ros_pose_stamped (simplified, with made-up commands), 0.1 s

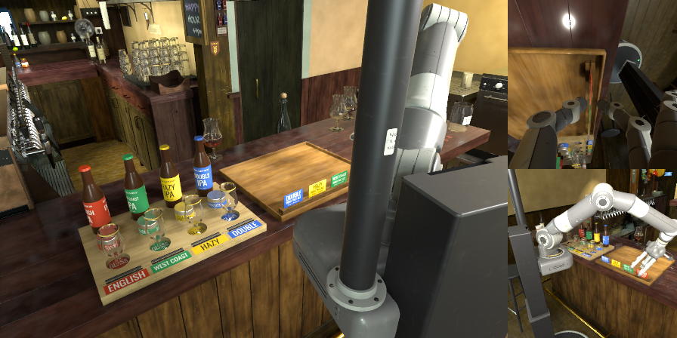R 555 -280 110, -19 35 -92, -95 -29 9, 17, tips 0 -21 176, 30 122 159, 0 18 178, -30 125 156. Base. Camera -376 403 622, 85 -25 -46, -29 -95 -4
pose: {position: {x: 0.5554, y: -0.2803, z: 0.1100}, orientation: {x: -0.781, y: 0.590, z: 0.188, w: 0.083}}
gripper: {position: 0.0165}
thumb: {thumb_x: 0.0000, thumb_y: -0.0214, thumb_z: 0.1761}
index: {index_x: 0.0303, index_y: 0.1220, index_z: 0.1594}
middle: {middle_x: 0.0000, middle_y: 0.0185, middle_z: 0.1776}
ring: {ring_x: -0.0303, ring_y: 0.1253, ring_z: 0.1563}
base: {forward: 0.0000, left: 0.0000, turn_left: 0.000}

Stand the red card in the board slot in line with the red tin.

pose: {position: {x: 0.5557, y: -0.2827, z: 0.1075}, orientation: {x: -0.781, y: 0.589, z: 0.188, w: 0.083}}
gripper: {position: 0.0162}
thumb: {thumb_x: 0.0000, thumb_y: -0.0207, thumb_z: 0.1761}
index: {index_x: 0.0303, index_y: 0.1258, index_z: 0.1556}
middle: {middle_x: 0.0000, middle_y: 0.0186, middle_z: 0.1774}
ring: {ring_x: -0.0303, ring_y: 0.1256, ring_z: 0.1567}
base: {forward: 0.0000, left: 0.0000, turn_left: 0.001}
